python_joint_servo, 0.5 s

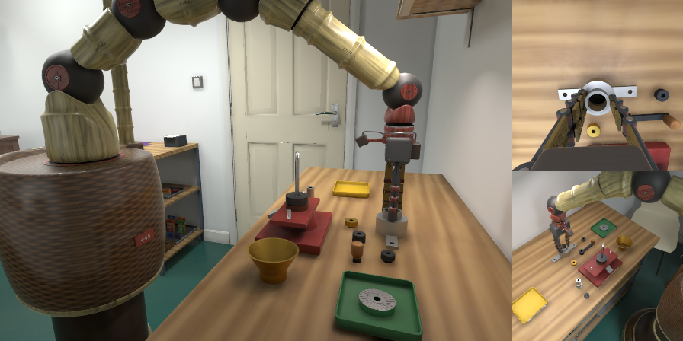R joints -22 51 22 54 0 53 17, 740 283 66, 0 0 -100, 7 -100 0, 42. Torso joints 263. Base. Camera 755 -520 346, -42 88 -23, 91 42 -3
arm.servo_j([-0.378, 0.890, 0.377, 0.940, 0.001, 0.928, 0.305])
arm.gripper.move(0.042)
torso.move(0.263)
base.move(0.000, 0.000, 0.000)

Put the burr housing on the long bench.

arm.servo_j([-0.377, 0.894, 0.377, 0.938, 0.001, 0.928, 0.304])
arm.gripper.move(0.057)
